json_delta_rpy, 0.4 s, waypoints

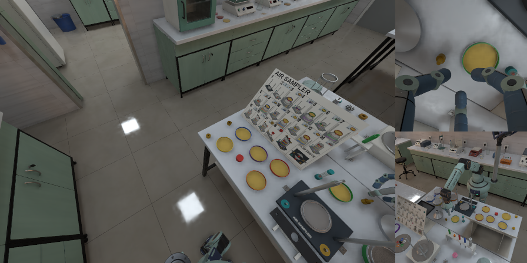R 606 -73 118, 0 1 -100, 2 100 1, 33, tips 0 -25 147, 21 12 147, -21 12 147. Base. Head 52 57. Camera 16 265 678, 34 43 -84, 79 -62 0

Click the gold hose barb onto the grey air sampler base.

{"arm": {"position": {"x": 31.1, "y": -45.1, "z": -53.4}, "rotation": {"roll": -0.1, "pitch": -0.3, "yaw": 0.3}, "grip": 0.24, "thumb": {"thumb_x": 0.0, "thumb_y": -0.7, "thumb_z": 0.1}, "index": {"index_x": 0.3, "index_y": 0.1, "index_z": 0.1}, "middle": {"middle_x": -0.3, "middle_y": 0.1, "middle_z": 0.1}}}
